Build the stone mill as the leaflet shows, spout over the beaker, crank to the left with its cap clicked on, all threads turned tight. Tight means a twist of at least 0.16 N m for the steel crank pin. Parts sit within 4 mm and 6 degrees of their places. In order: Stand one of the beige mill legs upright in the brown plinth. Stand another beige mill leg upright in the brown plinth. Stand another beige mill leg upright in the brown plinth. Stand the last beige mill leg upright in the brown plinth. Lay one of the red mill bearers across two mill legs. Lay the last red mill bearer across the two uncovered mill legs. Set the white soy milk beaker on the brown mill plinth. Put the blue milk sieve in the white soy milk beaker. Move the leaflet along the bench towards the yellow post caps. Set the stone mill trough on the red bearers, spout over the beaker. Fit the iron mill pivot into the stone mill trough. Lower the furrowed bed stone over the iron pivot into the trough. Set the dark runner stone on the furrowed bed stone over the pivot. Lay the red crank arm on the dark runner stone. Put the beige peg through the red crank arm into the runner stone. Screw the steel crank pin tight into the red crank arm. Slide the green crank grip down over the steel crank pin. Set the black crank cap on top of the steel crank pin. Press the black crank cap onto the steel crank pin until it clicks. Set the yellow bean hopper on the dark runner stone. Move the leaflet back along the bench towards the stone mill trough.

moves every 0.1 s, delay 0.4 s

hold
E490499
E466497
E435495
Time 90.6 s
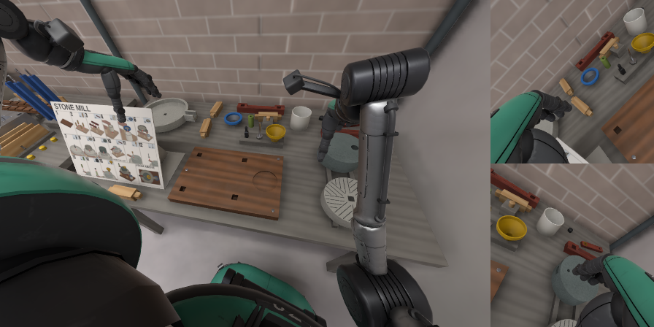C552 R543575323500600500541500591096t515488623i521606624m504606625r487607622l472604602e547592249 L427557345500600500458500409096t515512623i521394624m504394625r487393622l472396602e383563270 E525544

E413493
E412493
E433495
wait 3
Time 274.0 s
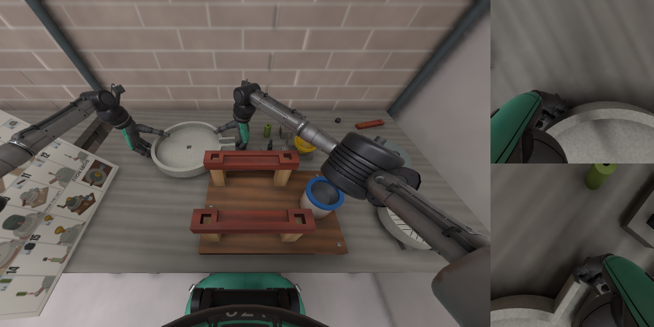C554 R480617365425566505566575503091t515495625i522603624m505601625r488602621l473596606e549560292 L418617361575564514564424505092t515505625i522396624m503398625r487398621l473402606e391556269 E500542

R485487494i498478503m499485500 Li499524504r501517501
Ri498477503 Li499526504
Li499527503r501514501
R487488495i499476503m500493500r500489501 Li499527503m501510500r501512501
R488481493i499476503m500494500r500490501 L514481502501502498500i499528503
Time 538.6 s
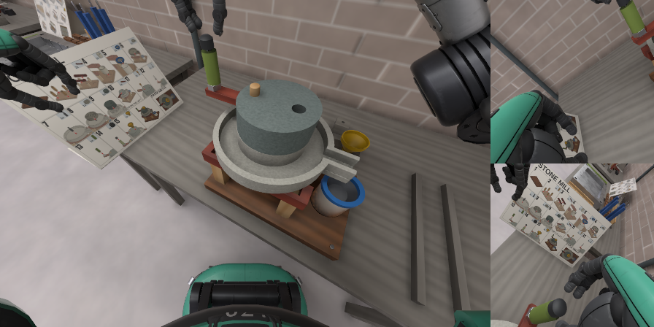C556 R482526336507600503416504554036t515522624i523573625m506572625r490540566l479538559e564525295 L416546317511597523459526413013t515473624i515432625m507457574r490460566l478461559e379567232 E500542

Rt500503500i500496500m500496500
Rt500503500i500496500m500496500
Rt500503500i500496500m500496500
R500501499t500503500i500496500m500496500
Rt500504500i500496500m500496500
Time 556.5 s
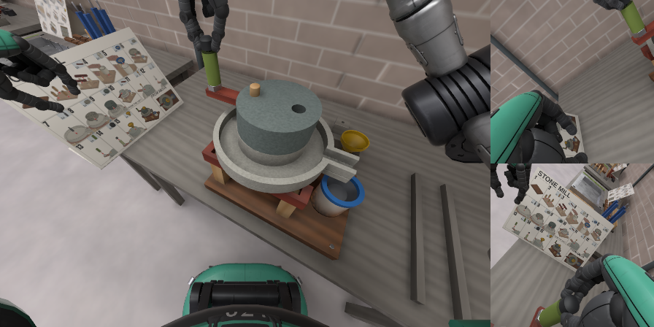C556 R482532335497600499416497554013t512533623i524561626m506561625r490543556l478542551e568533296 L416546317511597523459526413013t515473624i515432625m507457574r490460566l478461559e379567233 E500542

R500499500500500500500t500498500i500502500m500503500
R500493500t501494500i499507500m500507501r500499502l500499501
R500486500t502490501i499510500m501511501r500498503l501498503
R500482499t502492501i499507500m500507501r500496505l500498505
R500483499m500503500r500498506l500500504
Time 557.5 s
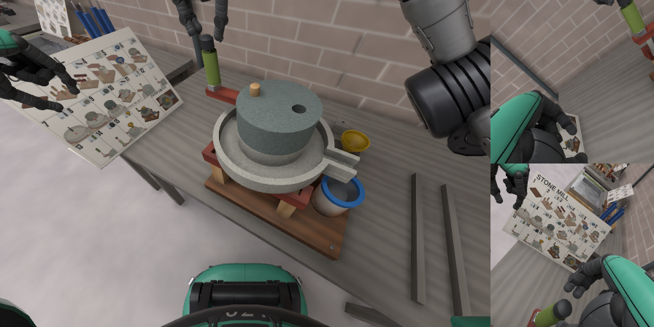C556 R482527334497600499416498554036t514521624i524573626m506573626r490540561l478540555e566530296 L416546317511597523459526413013t515473624i515432625m507457574r490460566l478461559e379567232 E500542

R500499500501500499500t500505500i500493499m500495500l501499502
R501498500502500496500
R500498500501500495500i500494500m500495500
Rt500504500i500496500m500495500
Rt500504500i500496500m500495500
R501501500t500504500i500495500m500495500
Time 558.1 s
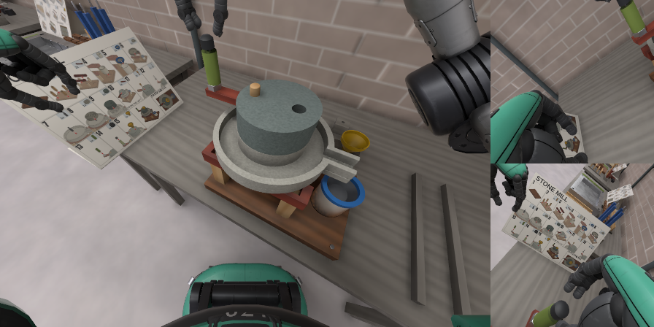C556 R482526335498600499416498554034t515522624i524572626m506572625r490540566l479539559e565529296 L416546317511597523459526413013t515473624i515432625m507457574r490460566l478461559e379567232 E500542

Rt500504500i500495500m500495500
Rt500504500i500495500m500495500
R500501499t500504500i500495500m500495500
Rt500504500i500495500m500495500
R500501500t500504500i500495500m500495500
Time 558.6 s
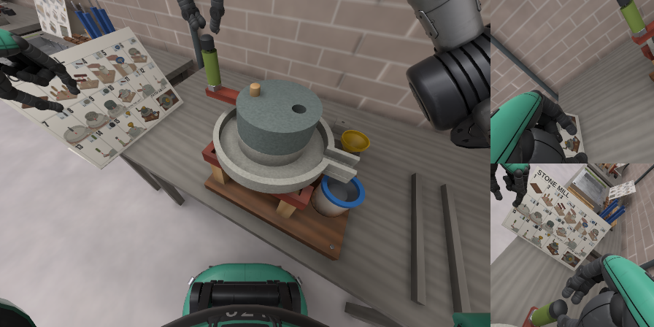C556 R482525335502600500416502554019t515529624i524563625m506563625r490540566l479539560e564527296 L416546317511597523459526413013t515473624i515432625m507457574r490460566l478461559e379567232 E500542

R500501500t500504500i500494500m500495500
Rt500505500i500495500m500495500
Rt500505500
Rt500505500
Rt500501499i500499499
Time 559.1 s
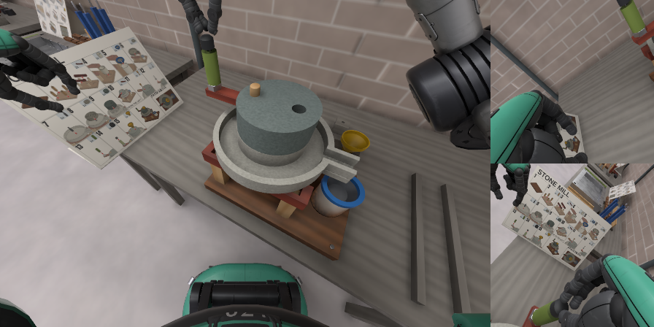C556 R482526335502600500416501554006t515535624i524555626m506556626r490540566l479539560e564527296 L416546317511597523459526413013t515473624i515432625m507457574r490460566l478461559e379567232 E500542

Rt501506498i499496499m500496498r500500499l500500499
Rt501514495i498493497m500493496r500500497l500500498
Rt502521492i497490496m499490495l501500497
Rt501512495i498494497m499494497r500500497l501501497
R501502500t500502499i499499499m500499499r500500497
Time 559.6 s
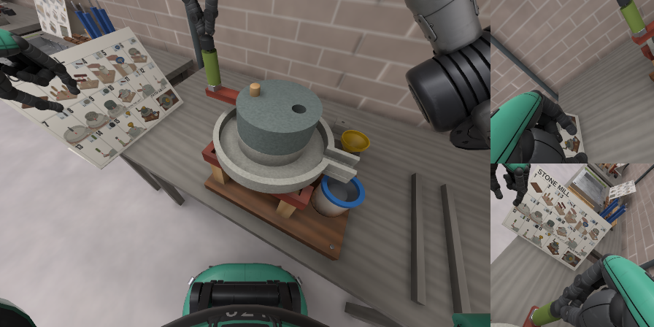C556 R482526335502600500416502554000t515540625i524551626m506551626r490540566l479539560e564527296 L416546317511597523459526413013t515473624i515432625m507457574r490460566l478461559e379567232 E500542

R501505499r500500497l500500498
R502508499t501501500i500499500m500499500r500500497l500500498
R502509499t501502499r500501498l500501498
R502511500l500501499
R501513501r500501500l500501500
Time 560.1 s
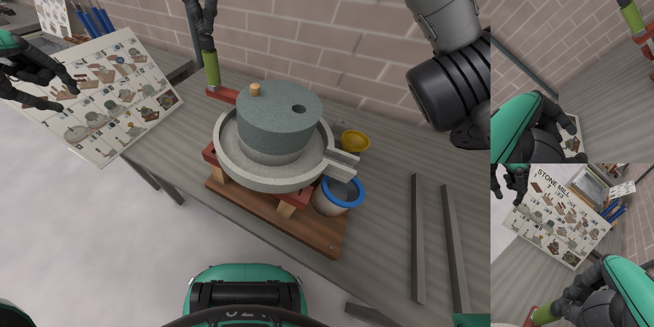C556 R482526335502600500416502554000t515543623i524550625m506549625r490540563l479539556e564528296 L416546317511597523459526413013t515473624i515432625m507457574r490460566l478461559e379567232 E500542

R501513501l500500501
R502514501t500504499i499499499
R502514501r499500501
hold
R502515502
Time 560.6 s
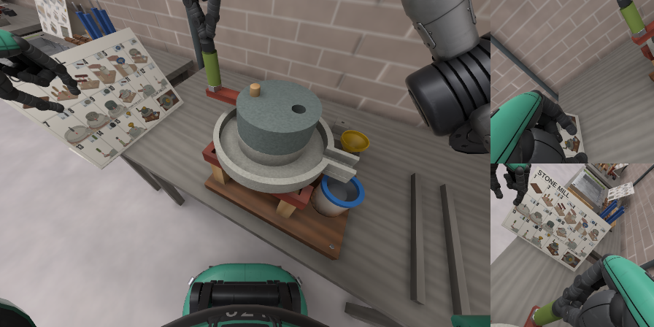C556 R483527335500600501416500554000t515541624i524549625m506549625r490541559l479540554e566529296 L416546317512597523459526413013t515473624i515432625m507457574r490460566l478461559e379567233 E500542

hold
hold
Rt501503499m500501500
hold
hold
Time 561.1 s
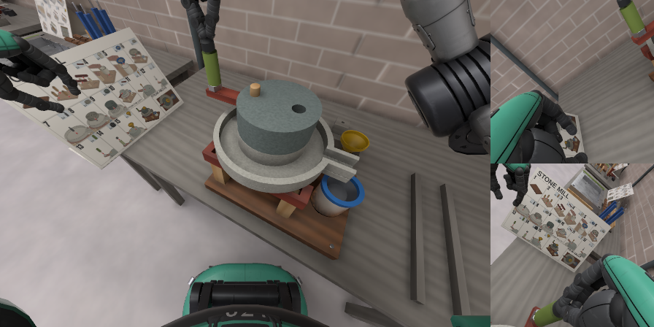C556 R482527335500600501416499554000t515541624i523550625m506548624r490541561l478540555e566529296 L416546317512597523459526413013t515473624i515432625m507457574r490460566l478461559e379567233 E500542

hold
R503516502
R504517501
R504519501
R505519501
R505520501i500498500
hold
Rm500499500
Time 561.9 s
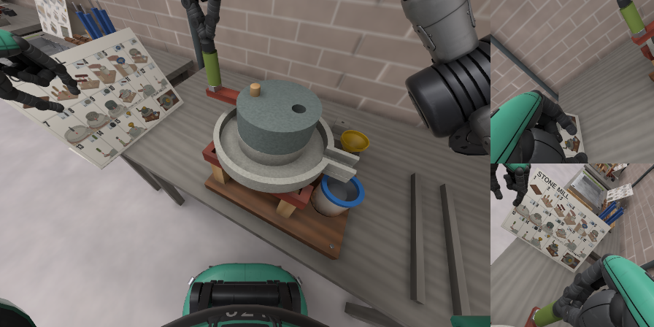C556 R482527335500600502416499554000t515541624i523550625m506549624r490541561l478540555e566530296 L416546317512597523459526413013t515473624i515432625m507457574r490460566l478461559e379567233 E500542

Rt500503499
hold
Rt501503499
hold
hold
hold
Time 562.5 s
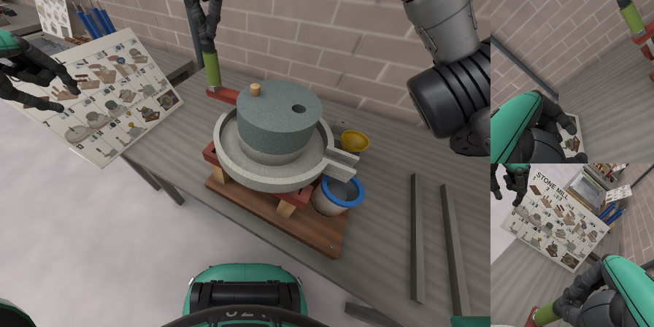C556 R483527334499600502416498554000t516541624i524550626m506550625r490541561l478540555e567530296 L416546317512597523459526413013t515473624i515432625m507457574r490460566l478461559e379567233 E500542

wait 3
R503521501
hold
R504522501
hold
R504523501
R504523501
hold
hold
R502520503497500494500t500501500i500499499m500501500
R500516505496500493500t499492501i501509501m501510501r500500502l500500502
R500512504t499482501i501516501m501519501r500499505l501499504
R501508503498500497500t500480500i500521500m500522501
R501504503t500485500i500522500m500523501l501499503
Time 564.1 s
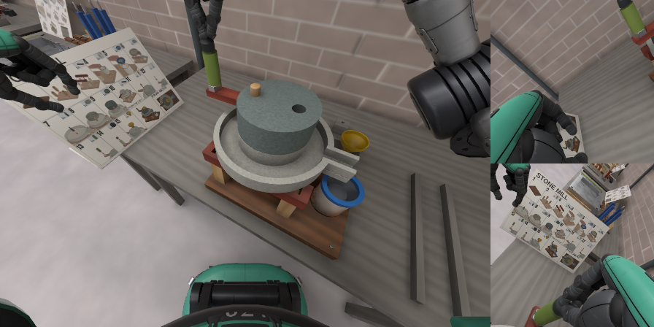C556 R483527334498600502416497554000t516542624i524551626m506550625r490541561l478540555e567530296 L416546317512597523459526413013t515473624i515432625m507457574r490460566l478461559e379567233 E500542

R499499502500500500500i500521500m500516500r500500502
R497494501i500512500m500504500l500500501
R498492499501500501500i500501500m500498500
R499495499i500496501
Rm500498500
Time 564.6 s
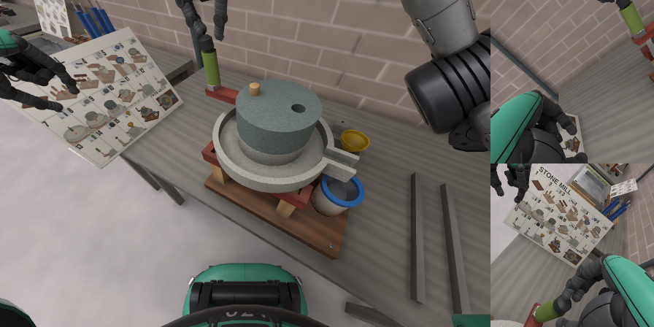C556 R483528335503600499416503554031t515523624i524566625m506571625r490540565l479539559e564528296 L416546317511597523459526413013t515473624i515432625m507457574r490460566l478461559e379567233 E500542

hold
hold
hold
hold
hold
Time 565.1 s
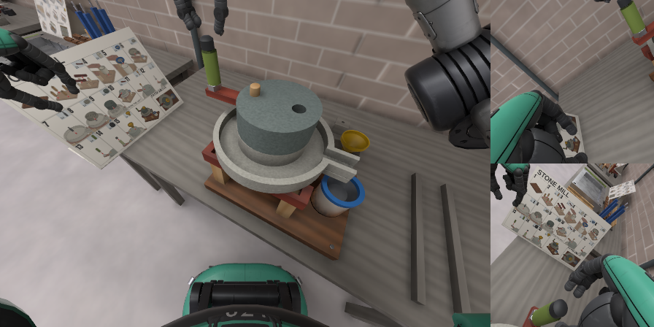C556 R482525335502600500416502554039t515520624i524574625m506574625r490540566l479539560e564527296 L416546317511597523459526413013t515473624i515432625m507457574r490460566l478461559e379567233 E500542

hold
hold
R500501500
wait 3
R500506500
R500511500
R500514500
R500512500
R500508500
hold
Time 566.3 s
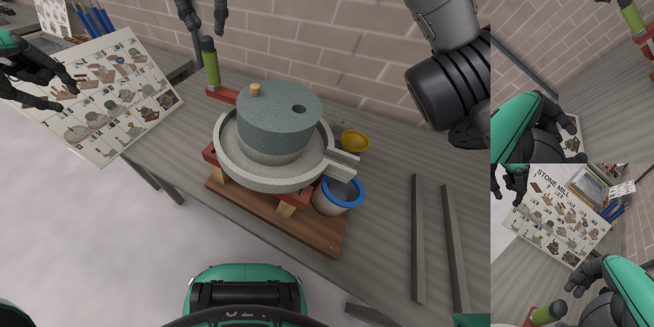C556 R482526335502600500416502554039t515520624i524573626m506574625r490540566l479539560e564528296 L416546317511597523459526413013t515473624i515432625m507457574r490460566l478461559e379567232 E500542

hold
hold
hold
hold
R500499500
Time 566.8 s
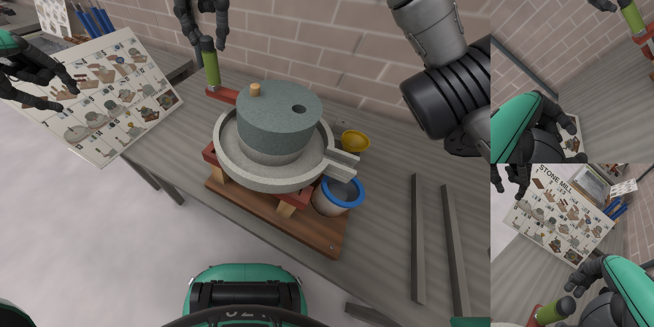C556 R482531335502600500416502554039t515520624i524573626m506574625r490540566l479539560e565531296 L416546317511597523459526413013t515473624i515432625m507457574r490460566l478461559e379567232 E500542

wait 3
Rt500505500i500494500m500495500
hold
Ri500494500
Rt500504500i500494500m500495500
Rt500504500i500494500
Rt500504500i500494500m500495500
Rt500505500m500495500
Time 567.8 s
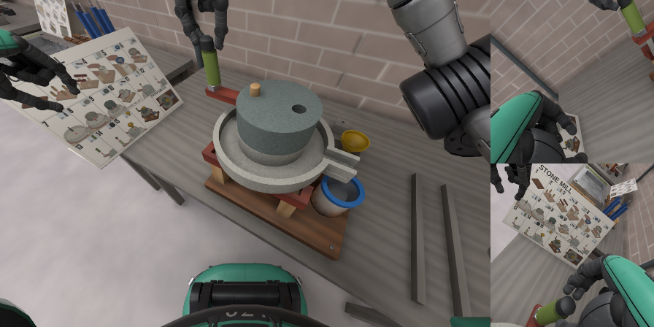C556 R482531335502600500416502554030t515524624i524568626m506569625r490540566l479539560e565531296 L416546317511597523459526413013t515473624i515432625m507457574r490460566l478461559e379567232 E500542

Rt500505500i500499499m500495500
Rt500500499m500495500
Rt500502499i499496499m500499500
Rt501512497i499491498m500496498r500500498l500500498
Rt502521494i498487497m500492496r500500497l501500497
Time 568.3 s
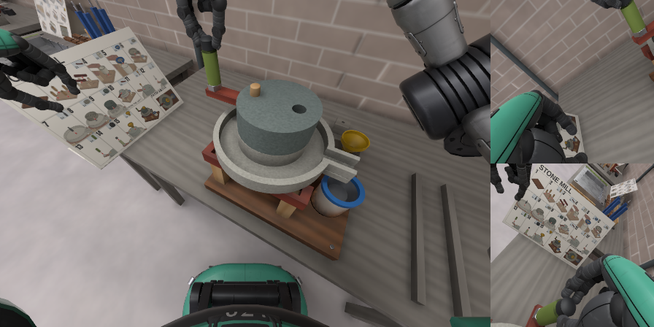C556 R482531335502600500416502554019t515528625i524563626m506563625r490540566l479539560e565531296 L416546317511597523459526413013t515473624i515432625m507457574r490460566l478461559e379567232 E500542

Rt502521493
Rt502521493i498488496m499491496r500500497l501501497
Ri498487496r500500497
Rt502521493i497486495m499490495l501500498
Rr500500497l500500498
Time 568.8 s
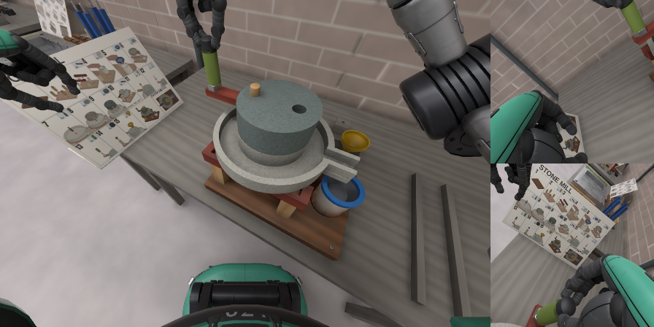C556 R482531335502600500416502554016t515530624i524562626m506561625r490540564l479539558e565531296 L416546317511597523459526413013t515473624i515432625m507457574r490460566l478461559e379567232 E500542

Rt504523492l500500498
Rr500501497l500500498
R501499500r500501497l500501498
R501498500
R501497500i498485495r500501498l500501498
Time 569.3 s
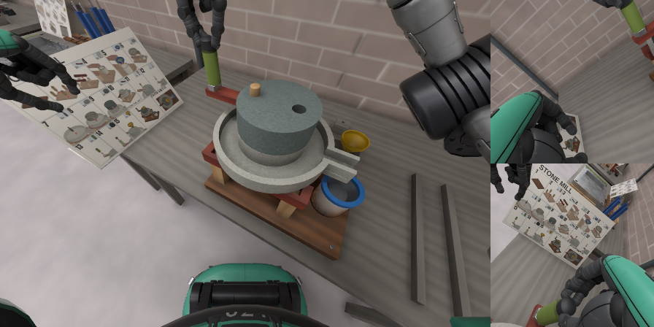C556 R482531335502600500416502554015t514531624i524561626m506561625r490540560l479540554e565531296 L416546317511597523459526413013t515473624i515432625m507457574r490460566l478461559e379567232 E500542

R501497499t503524491m500490496r500501499l500501499
R501497499t503525491l500501499
R501497499i496485494r500501499
R501497499
Rt504526490i496484494m500488495r499501499
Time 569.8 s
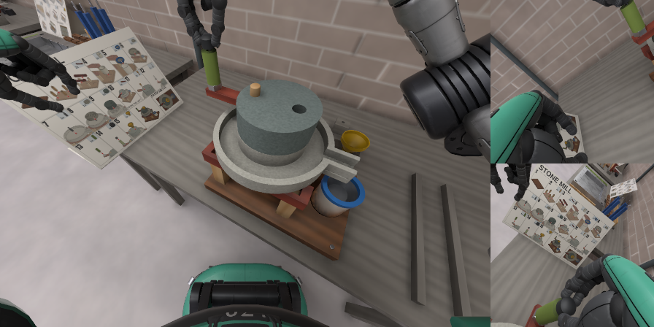C556 R482530335502600500416502554015t515531624i524561626m506561624r490541557l478541552e565530296 L416546317511597523459526413013t515473624i515432625m507457574r490460566l478461559e379567232 E500542

hold
Rt505527490
Rm499488494
hold
R500496500
